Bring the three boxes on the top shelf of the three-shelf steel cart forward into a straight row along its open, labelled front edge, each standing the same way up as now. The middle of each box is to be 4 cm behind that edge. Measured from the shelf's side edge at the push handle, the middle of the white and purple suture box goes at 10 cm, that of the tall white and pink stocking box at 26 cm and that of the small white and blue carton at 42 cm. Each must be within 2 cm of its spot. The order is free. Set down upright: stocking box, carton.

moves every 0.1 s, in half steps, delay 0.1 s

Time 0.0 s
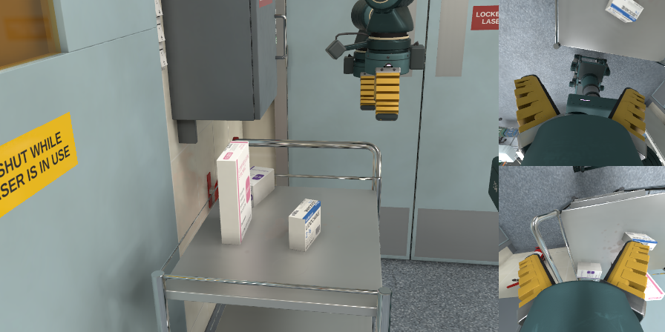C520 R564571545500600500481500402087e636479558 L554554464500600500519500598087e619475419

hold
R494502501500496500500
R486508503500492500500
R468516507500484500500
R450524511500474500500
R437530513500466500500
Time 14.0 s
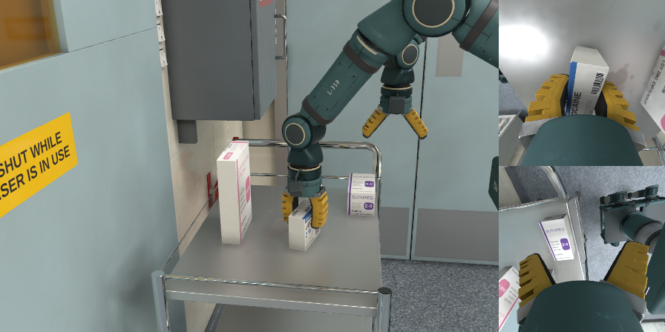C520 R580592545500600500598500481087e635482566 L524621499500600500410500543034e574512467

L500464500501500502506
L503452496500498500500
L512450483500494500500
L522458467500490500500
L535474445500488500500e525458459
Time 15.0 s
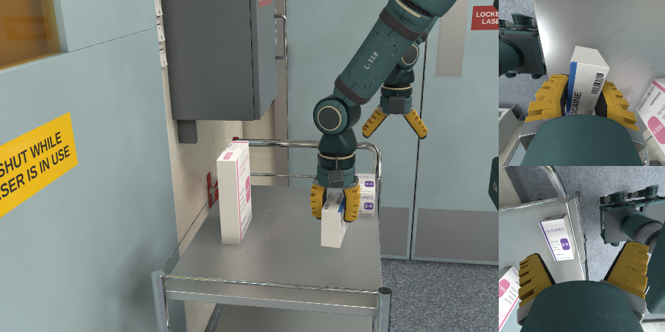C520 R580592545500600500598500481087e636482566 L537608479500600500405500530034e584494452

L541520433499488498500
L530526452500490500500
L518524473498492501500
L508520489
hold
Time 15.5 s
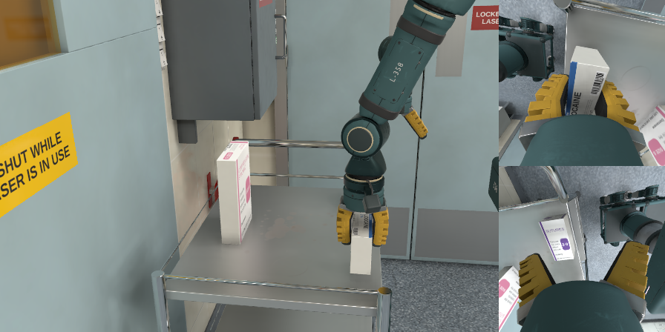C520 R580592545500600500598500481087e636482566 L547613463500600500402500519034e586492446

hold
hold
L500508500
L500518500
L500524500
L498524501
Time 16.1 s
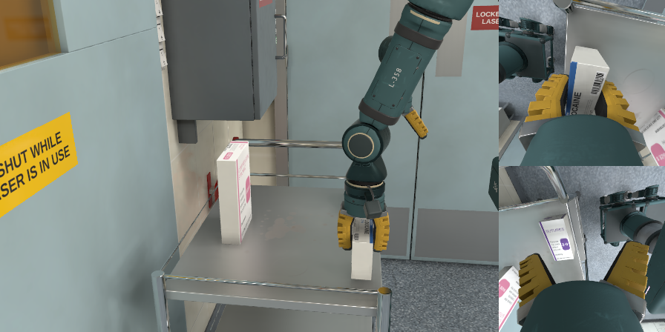C520 R581592545500600500598500481087e636482566 L547616463500600499402500519034e584493448

L500520500
L500514500500500500528
hold
hold
hold
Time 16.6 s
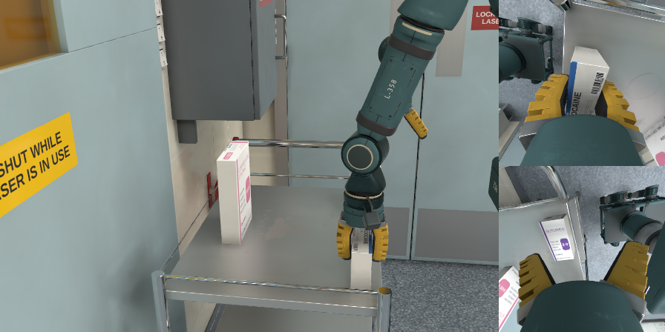C520 R580592545500600500598500481087e636482566 L547621463500600500402500520036e582496449

hold
hold
hold
hold
L500490500
L500476500
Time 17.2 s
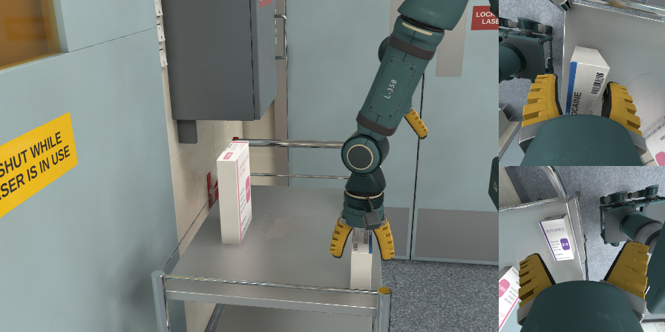C520 R580592545500600500598500481087e636482566 L547621463500600500402500520062e582496449

L500452500
L498430501
L491414509501500502500
L478410519501500502525e545462474
L458418536501502502500
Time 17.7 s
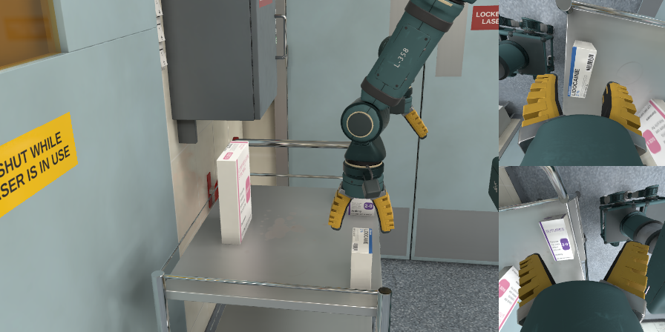C520 R581592545500600500598500481087e636482566 L545604464499600500402499519062e590488445

L439434552501502502500
L426450563502502504500
L423460566500502504500
L423464566
L423464566502502504500
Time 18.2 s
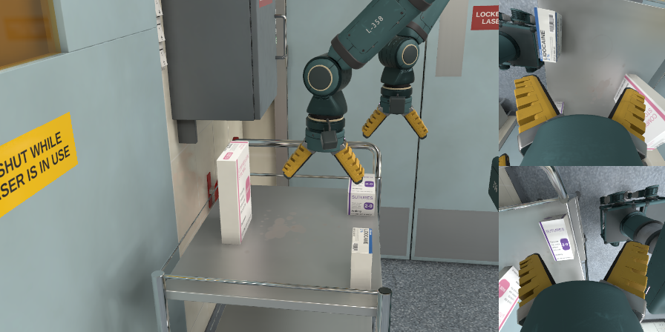C520 R581592545500600500598500481087e635482566 L528589479496600501402496521087e591488448

L423464566503502505500
L422462567
L422462569500502504500
L422464567500502504500
L422468565501502506500
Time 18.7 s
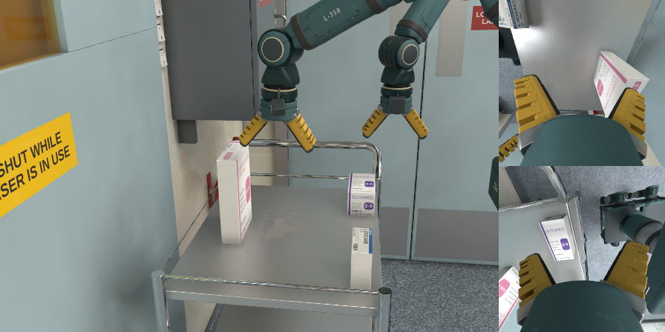C520 R580592545500600500598500481087e635482566 L508579497493600501403493523087e582498459

L422470565
L431482558502500504500
L441496549502500504500
L461510530502502504500
L481516511
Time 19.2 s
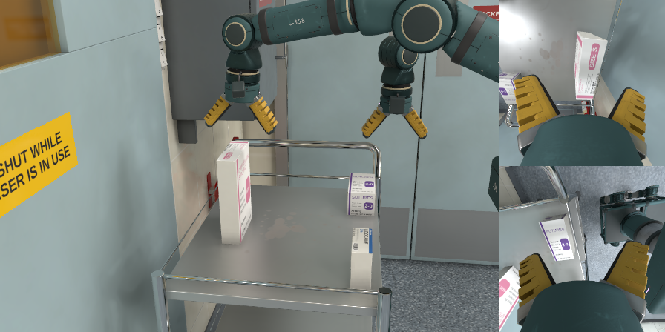C520 R580592545500600500598500481087e635482566 L491574512491600502403491523087e571519472

L495512503
hold
hold
hold
L498510501500498500500
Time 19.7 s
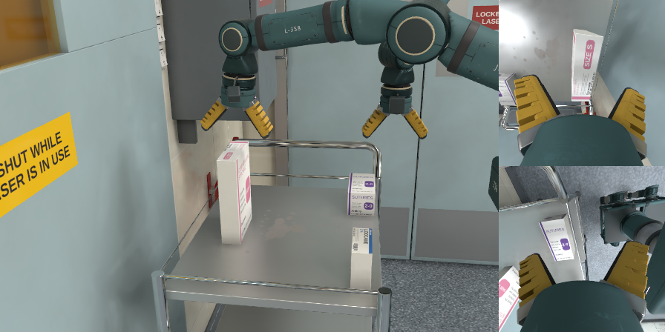C520 R580592545500600500598500481087e635482566 L490576513490599503403490524087e570524473

L498522501500494500500
L498540501500492500500
L497552499500492500500
L497554499500494500500
L496546500500496500475
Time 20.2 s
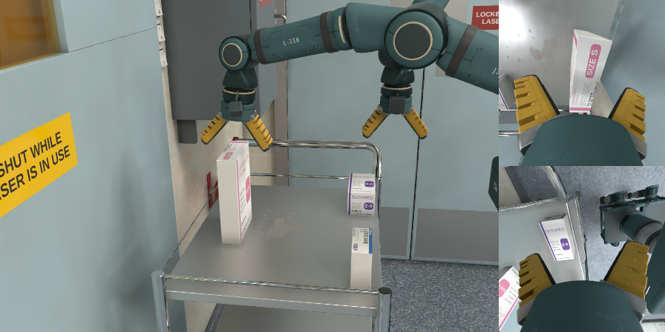C520 R581592545500600500598500481087e635482566 L489585513490600502402490519087e569526474

L496530502
L498518501
L500508500
hold
hold
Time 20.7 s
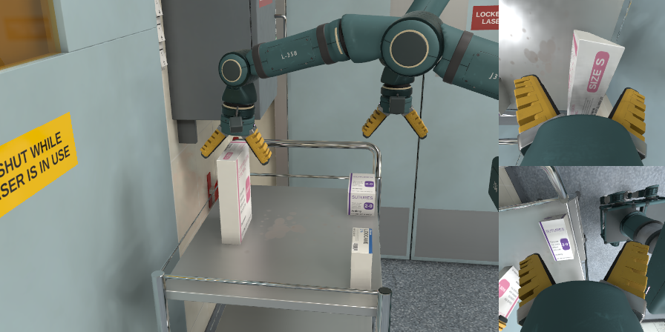C520 R581592545500600500598500481087e635482566 L488591513490599502402490518087e568529475

hold
L501500502500500500463
hold
hold
hold
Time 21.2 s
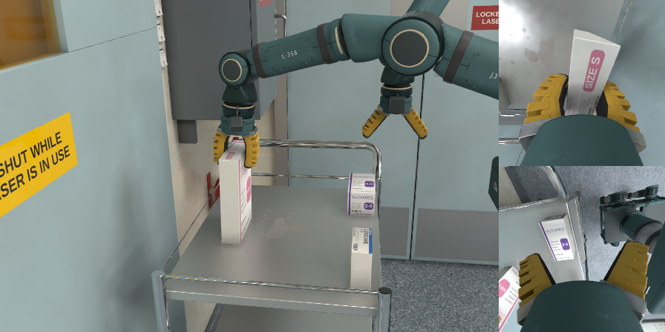C520 R581592545500600500598500481087e635482566 L489591513490599502402490518039e568529475

hold
L500502500500500500493
L500502500500500500504
hold
hold
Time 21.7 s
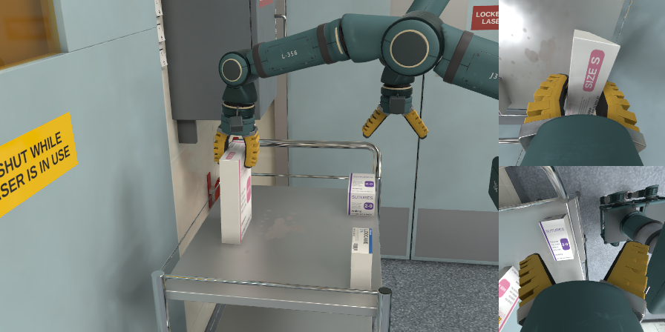C520 R581592545500600500598500481087e635482566 L489591513490600502402490518038e568529475

hold
hold
hold
L498492501
L498482501
L500462500
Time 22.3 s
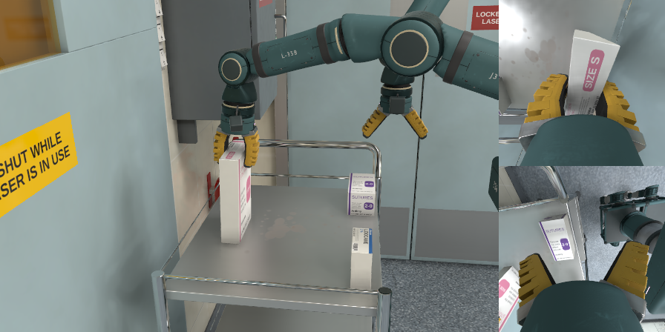C520 R580592545500600500598500481087e635482566 L488590513490600502402490518038e568529475

L505448497
L522448496
L541456493
L567470492
L589484486499502498500
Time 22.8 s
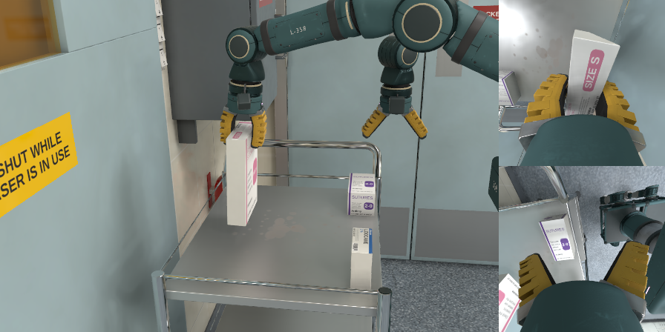C520 R580592545500600500598500481087e635482566 L494579512490599502402490518038e572519473

L603494483
L605498482
L608502485e560428468
L607502483498500496500
L609502482
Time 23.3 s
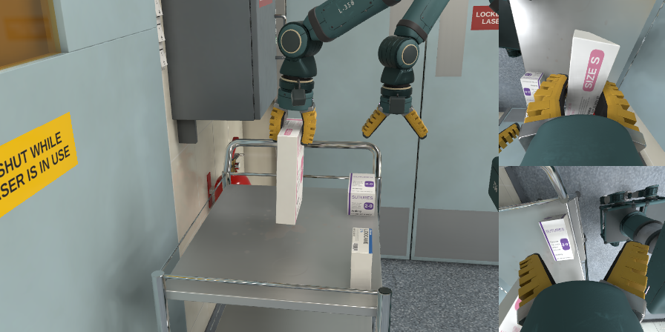C520 R580592545500600500598500481087e635482566 L521578508490600502402490519038e588495466

L606502484
L604506485
L598512486500500496500
L581518487
L557524490
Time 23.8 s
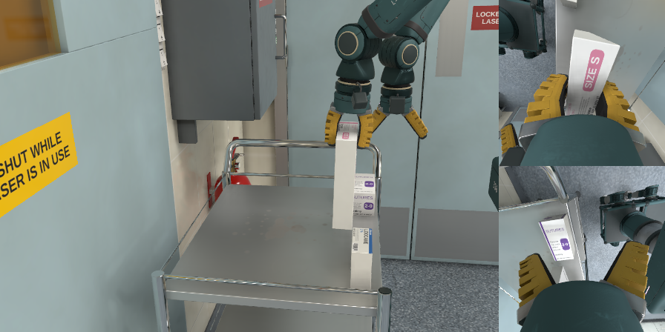C520 R581592545500600500598500481087e636482566 L548580503492600502402492519038e603482459

L533524495
L514522497
hold
L500504500
hold
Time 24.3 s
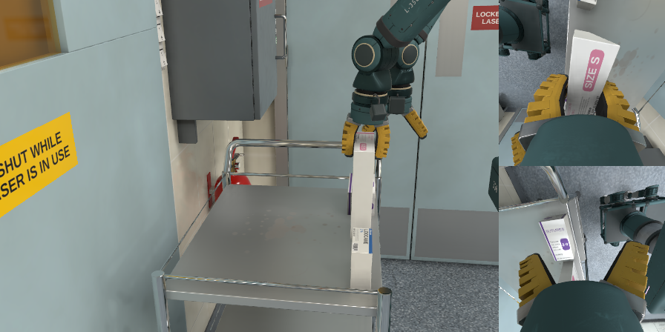C520 R580592545500600500598500481087e636482566 L554585502493600502402493519038e605481458

hold
L500506500
L500514500499498498500
L501520502
L499520503499498498500
L501516502
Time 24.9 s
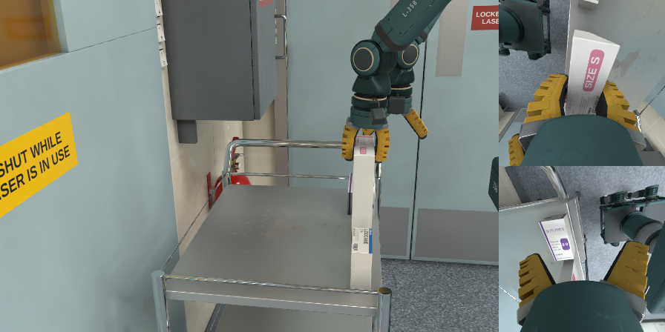C520 R580592545500600500598500481087e636482566 L554588502494600501402494518038e604482460

L500510500500500500527
hold
hold
L500500500
hold
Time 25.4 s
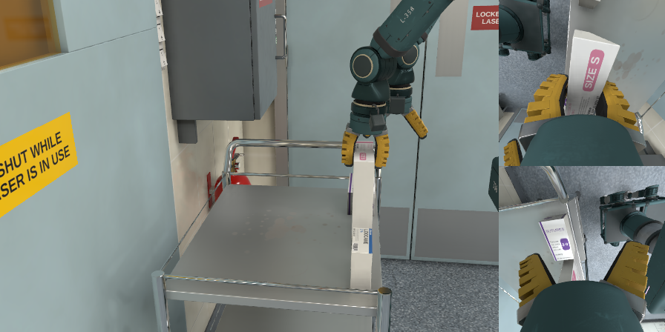C520 R580592545500600500598500481087e636482566 L554590502494600501402494518038e603483461

hold
hold
hold
hold
hold
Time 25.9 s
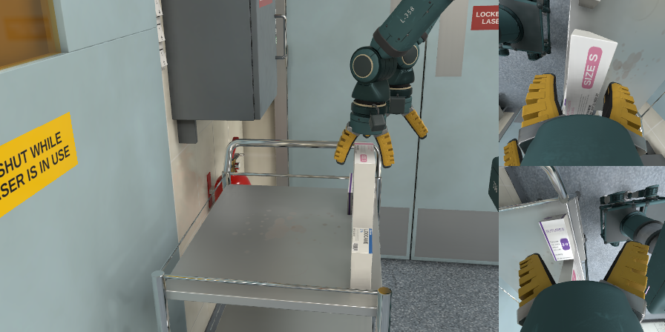C520 R580592545500600500598500481087e636482566 L554590502494600501402494518065e603483462

L500490500
L502476499
L504454500
L506436499
L513418494
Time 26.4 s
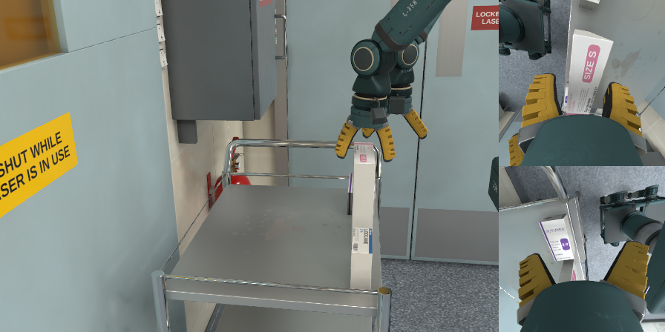C520 R580592545500600500598500481087e636482566 L555585502494600501402494517065e605481459

L522410487
L540414476
L554426465
L557444461
L552460466
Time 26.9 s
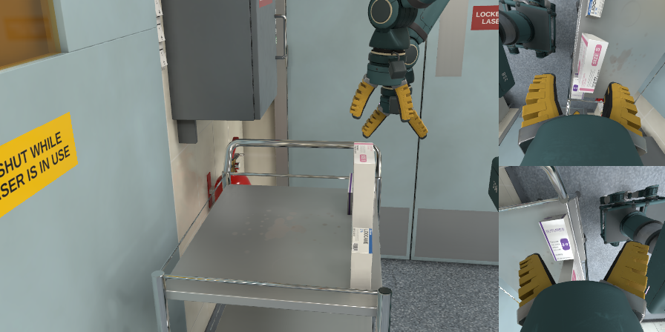C520 R580592545500600500598500481087e636482566 L563564498494600501402494518065e618474444

L539476474
L523486484
hold
hold
hold
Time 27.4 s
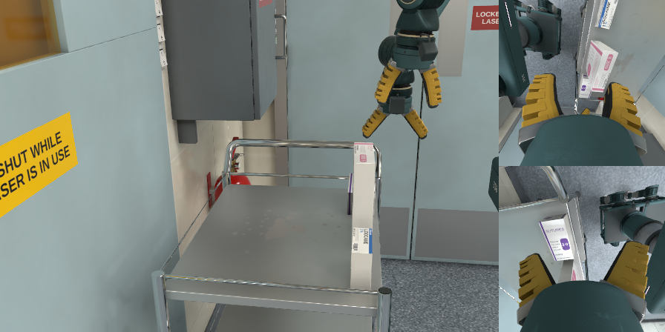C520 R581592545500600500598500481087e636482566 L571557491494600501402494517065e625472434

L501500502
hold
hold
hold
hold
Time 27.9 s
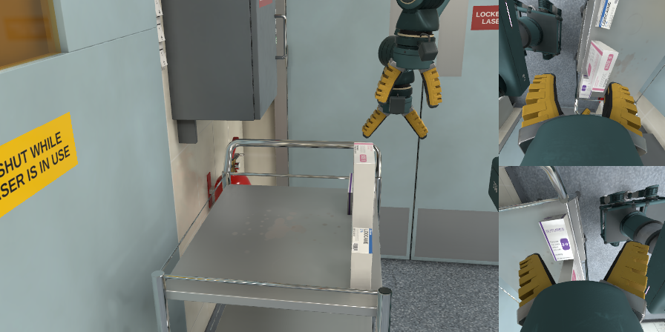C520 R581592545500600500598500481087e636482566 L571557492494600501402494517065e624472434

hold
hold
hold
